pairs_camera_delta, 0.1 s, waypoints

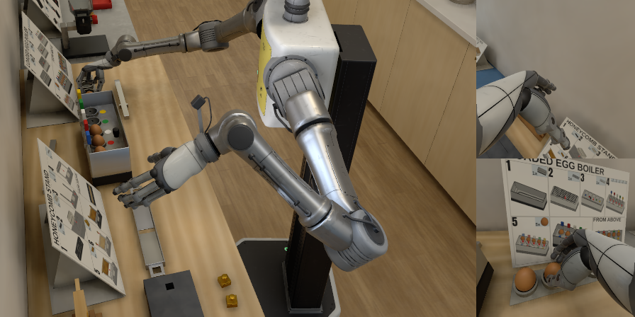R -576 -257 2112, -22 95 23, -96 -25 9, 36, tips 14 26 134, 26 77 135, 7 78 135, -11 44 72. L -211 33 1134, -79 18 59, 37 -62 69, 104, tips 9 10 133, 25 -112 135, 6 -113 135, -11 -113 131. Base. Camera 1267, 6 -76 -65

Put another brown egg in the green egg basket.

R: position x=+0 y=+5 z=+5 rotation rx=+0.2 ry=+0.2 rz=+0.5 grip=-8 thumb thumb_x=+1 thumb_y=+4 thumb_z=+0 index index_x=+0 index_y=-5 index_z=+0 middle middle_x=+0 middle_y=-5 middle_z=+0 ring ring_x=+0 ring_y=+0 ring_z=+0 | L: position x=+0 y=+0 z=+0 rotation rx=+0.0 ry=+0.0 rz=+0.1 | base forward=+0 left=+1 turn_left=+0.0
